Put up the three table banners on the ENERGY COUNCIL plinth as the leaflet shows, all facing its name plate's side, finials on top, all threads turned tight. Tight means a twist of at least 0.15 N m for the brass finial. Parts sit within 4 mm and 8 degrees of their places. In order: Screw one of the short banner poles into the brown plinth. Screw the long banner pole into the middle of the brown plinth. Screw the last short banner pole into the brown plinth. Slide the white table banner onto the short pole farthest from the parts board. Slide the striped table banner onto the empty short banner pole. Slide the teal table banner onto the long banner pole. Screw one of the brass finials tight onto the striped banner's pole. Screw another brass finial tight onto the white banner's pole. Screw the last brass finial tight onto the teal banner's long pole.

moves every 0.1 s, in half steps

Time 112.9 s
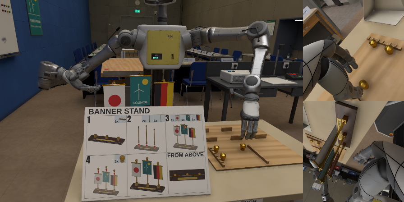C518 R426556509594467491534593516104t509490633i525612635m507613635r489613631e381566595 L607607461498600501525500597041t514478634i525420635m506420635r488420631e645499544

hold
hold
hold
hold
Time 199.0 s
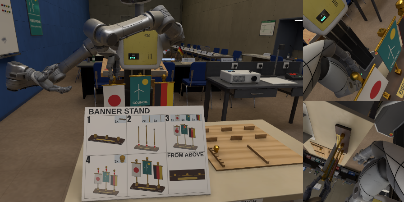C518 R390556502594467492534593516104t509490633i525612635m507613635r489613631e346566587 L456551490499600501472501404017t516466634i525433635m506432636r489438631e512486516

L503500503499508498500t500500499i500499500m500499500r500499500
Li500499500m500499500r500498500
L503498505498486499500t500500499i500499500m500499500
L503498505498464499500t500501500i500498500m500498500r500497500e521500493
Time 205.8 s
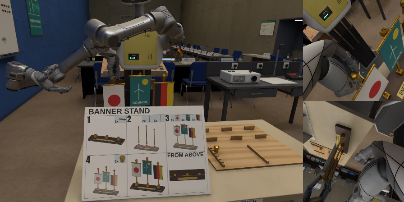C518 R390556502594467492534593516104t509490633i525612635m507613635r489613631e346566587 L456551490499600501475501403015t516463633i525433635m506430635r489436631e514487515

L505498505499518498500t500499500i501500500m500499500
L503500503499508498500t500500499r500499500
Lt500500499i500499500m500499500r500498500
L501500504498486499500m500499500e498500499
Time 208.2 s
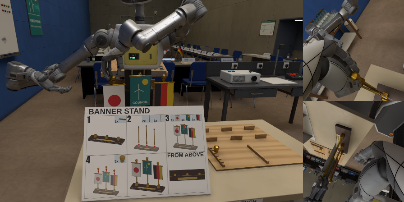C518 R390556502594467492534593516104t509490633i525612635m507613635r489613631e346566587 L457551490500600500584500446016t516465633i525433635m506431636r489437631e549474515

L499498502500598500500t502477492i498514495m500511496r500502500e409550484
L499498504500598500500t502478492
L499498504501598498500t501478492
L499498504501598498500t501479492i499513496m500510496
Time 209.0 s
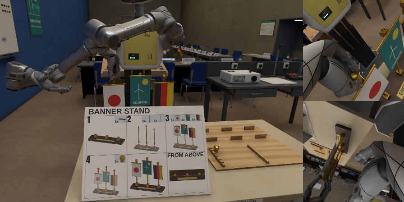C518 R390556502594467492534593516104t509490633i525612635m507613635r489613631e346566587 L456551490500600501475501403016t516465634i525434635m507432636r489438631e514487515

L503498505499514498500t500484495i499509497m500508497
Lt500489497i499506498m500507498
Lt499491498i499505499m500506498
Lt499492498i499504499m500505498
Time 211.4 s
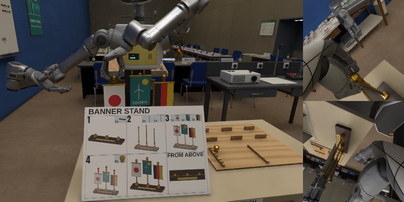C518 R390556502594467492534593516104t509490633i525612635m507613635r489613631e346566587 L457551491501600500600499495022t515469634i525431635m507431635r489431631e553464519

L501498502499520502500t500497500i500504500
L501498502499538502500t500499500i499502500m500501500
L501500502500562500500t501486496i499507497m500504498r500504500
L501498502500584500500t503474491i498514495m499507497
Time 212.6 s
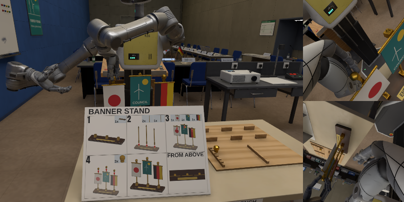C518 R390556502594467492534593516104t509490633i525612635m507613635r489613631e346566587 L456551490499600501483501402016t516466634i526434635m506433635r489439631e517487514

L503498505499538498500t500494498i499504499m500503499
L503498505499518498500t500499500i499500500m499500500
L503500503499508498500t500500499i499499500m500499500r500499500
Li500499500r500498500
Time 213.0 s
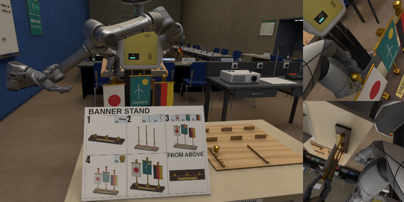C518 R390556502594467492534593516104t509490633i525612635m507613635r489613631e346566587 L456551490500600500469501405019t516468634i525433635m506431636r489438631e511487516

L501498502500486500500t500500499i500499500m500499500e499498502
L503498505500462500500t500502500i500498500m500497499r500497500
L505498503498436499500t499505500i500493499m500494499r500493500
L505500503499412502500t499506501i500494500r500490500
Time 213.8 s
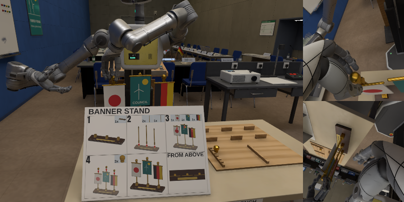C518 R390556502594467492534593516104t509490633i525612635m507613635r489613631e346566587 L457552490502600500569498428032t515474634i525426635m506425635r489425631e538480513

L503496505501396504500
L503496505499398504500
L503496505499414504500
L503496505499434504500t500498500i500501500m501500500r500501500
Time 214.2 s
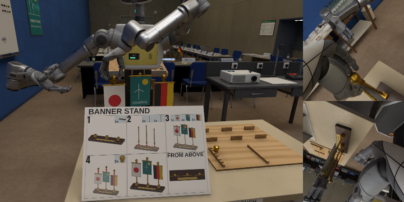C518 R390556502594467492534593516104t509490633i525612635m507613635r489613631e346566587 L457551491501600500599499486032t515474634i525426635m506425635r489425631e552469517

L501496502499464502500t501495500i500504500m501504500r500505500
Lt501494500i500505500m500507500
L502498501499502502500t501495500i500505500m500504500r500505500
L503498503499506502500t501496500i500505500m500504500r500505500
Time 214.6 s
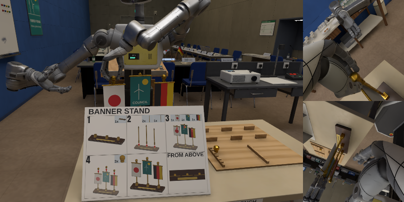C518 R390556502594467492534593516104t509490633i525612635m507613635r489613631e346566587 L457551491500600500600500495021t516468634i525431635m506430635r489430632e553465519

L503498503500520500500t500498499i500501500m500501500r500505500
L503498503500538500500t501484495i499508497m500505498r500504500
L501500502500562500500t503471489i498514495m500508497
L499500502500584500500t503469487i498517494m500509496e450558476
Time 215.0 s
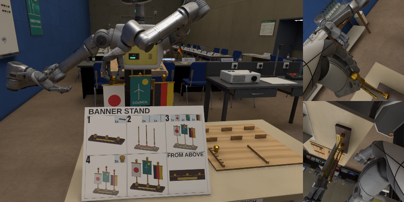C518 R390556502594467492534593516104t509490633i525612635m507613635r489613631e346566587 L457551491500600500595500469016t516465633i525433635m507431635r489435632e552472516

L499498502500596500500t503470488i497517494m499511496
L499498502500598500500t502472489r500502500
L499500504501598498500t502474490i497516494
L499500504501598498500t502477491i498515495m501510496
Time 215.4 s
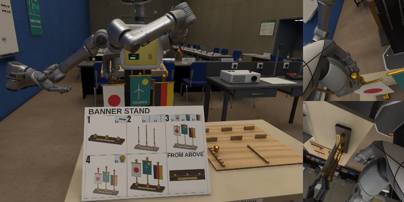C518 R390556502594467492534593516104t509490633i525612635m507613635r489613631e346566587 L457551490499600500544501410015t516463633i524433635m505431635r489437632e537482512

L499500504501598498500t501480493i499513496m501509497
L499500504499598498500t501482494i499512496
L501500504499582498500t500483494i499511496m500508497
L501500504499562498500t500485495i498509497
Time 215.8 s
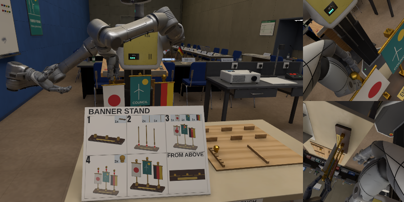C518 R390556502594467492534593516104t509490633i525612635m507613635r489613631e346566587 L456551490499600501483501401016t516464634i525434635m506431635r489437631e517487514

L503500505499536498500t500486495i498508497
Lt500486495m500507497
L503498505499504498500t500487496
Lt500487496i499507498m500506498
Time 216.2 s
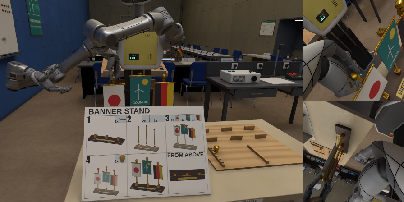C518 R390556502594467492534593516104t509490633i525612635m507613635r489613631e346566587 L456551490500600501472501404016t516465634i525434635m506431635r489437631e512487516

Lt500488496
Lt500495498i500503499m500502499
L503500503500504500500t500501500i500500499m500500499
Li500499500m500499500r500499500
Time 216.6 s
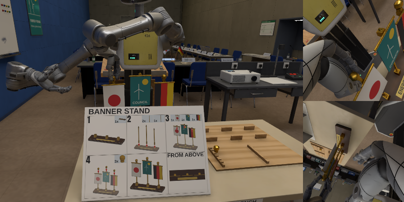C518 R390556502594467492534593516104t509490633i525612635m507613635r489613631e346566587 L456551490500600501470501405019t516466634i525433634m506430635r489437631e512487516

L503498503500504500500m500499500r500498500
L503498503498486499500t500501500i500499500m500499500
L503498503498464499500t500502500i500498500m500498500r500497500
L503498503499436502500t499505500i500494500m500495500r500494500e549494486
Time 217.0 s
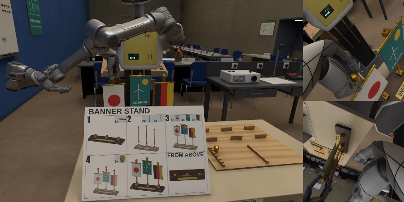C518 R390556502594467492534593516104t509490633i525612635m507613635r489613631e346566587 L456551490501600500487500401022t516468634i525431635m506428635r489434631e514487515

L505498503499414502500t499505500m500496500r500491500
L505498503499400502500m500498500r500492500
L505498503501398502500
L505496503501396502500
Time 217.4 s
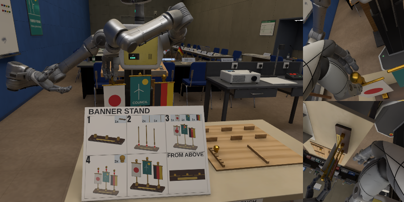C518 R390556502594467492534593516104t509490633i525612635m507613635r489613631e346566587 L457552490501600500555499416031t515473634i525426635m506425635r489425631e533483512

L503496505499396502500
L503496505499398502500
L503496505499400504500
L503496505499414504500
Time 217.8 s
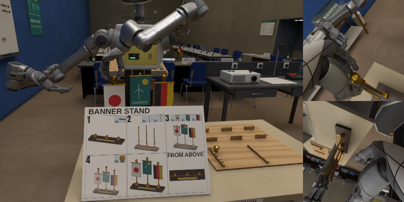C518 R390556502594467492534593516104t509490633i525612635m507613635r489613631e346566587 L457551491501600500597499474031t515473634i525426635m506425635r489425632e551473516

L503496503499434504500i500499500m500501500r500502500
L503498503499464502500t501497500i500503500m500504500r500505500
Li500506500m500505500r500505500
L501500502499502502500t501497500m500505500r500506500
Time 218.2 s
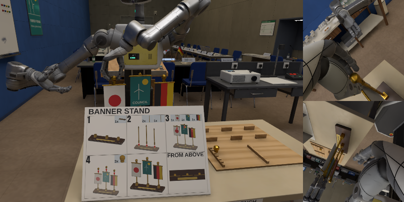C518 R390556502594467492534593516104t509490633i525612635m507613635r489613631e346566587 L457551491500600500600500497026t515471634i525429635m506428635r489429632e553465519

L501500502499508502500t500497500m500505500r500505500
L503498503500520500500i500503500m500504500
L503496503500538500500t500500501m500501500
L501498502500562500500t501491498i499504499m500502499r500502500
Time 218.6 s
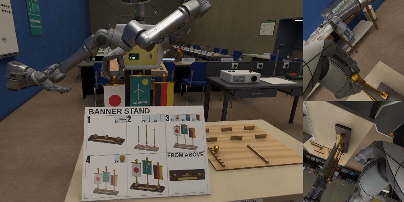C518 R390556502594467492534593516104t509490633i525612635m507613635r489613631e346566587 L457551491500600500597500476020t515469634i525433635m506432636r489434632e554470517

L499500502500584500500t502476492i498510496m500506497
L500500500500596500500t504467486i498516494m500509496e425556478
L499500502500598500500t503471488m500510496
L499498504501598498500t503471488i498517493m500512495r500502500
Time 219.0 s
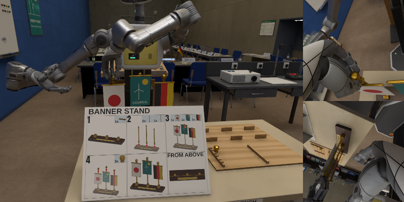C518 R390556502594467492534593516104t509490633i525612635m507613635r489613631e346566587 L457551490499600500560501420015t516465633i526434634m507431635r489436632e542481513

L499498504501598498500t502473489i497516494
L499500504499598498500t502475490i497515495m499512496
L501500504499598498500t502477491i497514495m499511496
L501498504499582498500t501479492i498513495
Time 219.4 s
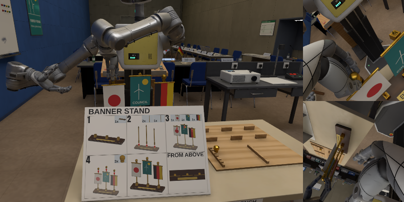C518 R390556502594467492534593516104t509490633i525612635m507613635r489613631e346566587 L456551490499600501494501400015t516465633i525435635m506432635r489437632e521487514

L501498504499562498500t501482494i498510497m500508497
L501500504499538498500t500492498i499504499m500504499
L503500505499518498500t500499500i500499500m500499500
L503500505499508498500t500500499r500499500
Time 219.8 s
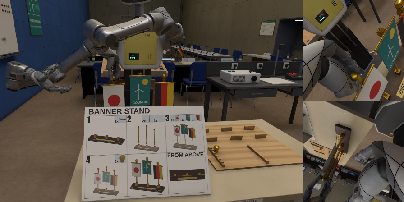C518 R390556502594467492534593516104t509490633i525612635m507613635r489613631e346566587 L456551490500600501471501404018t516467634i525433635m506431636r489437632e512488516

L503500503t500500499i500499500m500499500r500498500
L501498502498486499500m500499500
L501498502498464499500t500501500i500498500m500498500r500497500
L505498503500436500500t499505501i500494500m500494500r500493500e549498486
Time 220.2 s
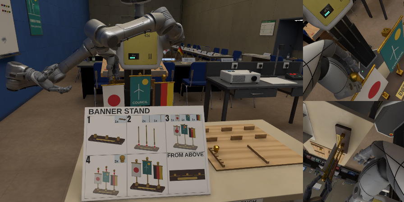C518 R390556502594467492534593516104t509490633i525612635m507613635r489613631e346566587 L456552490501600500487500401021t516468633i525432635m506429636r489434631e514488515

L507500504499414502500t499506501i500493500r500491500
L507498504499400502500m500497500r500492500
L505496503499396502500
L503496503501396502500
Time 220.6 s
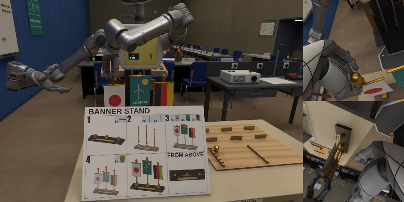C518 R391556502594467492534593516104t509490633i525612635m507613635r489613631e346566587 L457552490502600499555499417032t515473634i525425635m506424636r489425632e534483512

L501496504501398504500
L503498505499398504500e583450516
L503496505499398502500
L503496505499414502500
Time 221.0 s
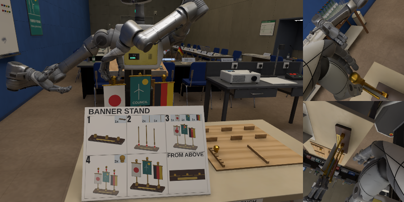C518 R390556502594467492534593516104t509490633i525612635m507613635r489613631e346566587 L457552491502600500597498475032t515473634i525425635m506425636r489425632e551472516

L503496505499436504500t500499500m501502499r500502500
L503496503499464504500t501496500i500503500m501505499r500505500
L502496501499490502500i500506501m500505500r500505500
Lt501496500i500508500m500504500r500506500
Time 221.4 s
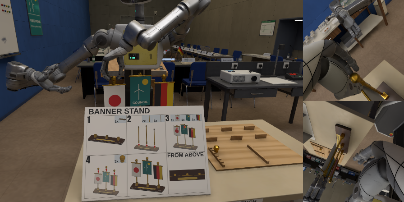C518 R390556502594467492534593516104t509490633i525612635m507613635r489613631e346566587 L457551491500600500600500496024t515470634i525429636m507429635r489430632e553465519

L501500502500506500500t501497500i500504500m500504500
L503498505499520502500t500497500i500504500m500505500r500503500
L503498505499538502500t500501500i499500500m500501500
L501498502500562500500t501490497i499506498m500502499r500504500
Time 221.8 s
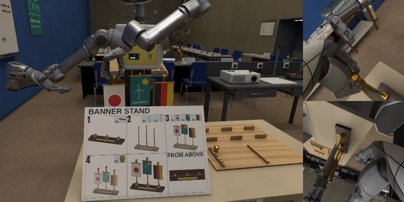C518 R390556502594467492534593516104t509490633i525612635m507613635r489613631e346566587 L457551491500600500597500476020t515469634i525433635m507432635r489434632e554470517

L500500500500584500500t502476492i498512495m500505497
L500500500500596500500t503468487i498517493m500508496
L499500502501598498500t503470488m499510496
L499498504501598498500t503471488i498517494m499511496
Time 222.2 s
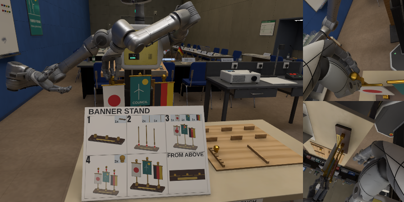C518 R390556502594467492534593516104t509490633i525612635m507613635r489613631e346566587 L457552490500600500567500426015t516465633i525435634m507431635r489437632e542481513

L499498504501598498500t502472489r500501500
L501500504499598498500t502474490i497515495
L501500504499598498500t501478492i497512496
L501500504499582498500t501481493i498511496m501510496
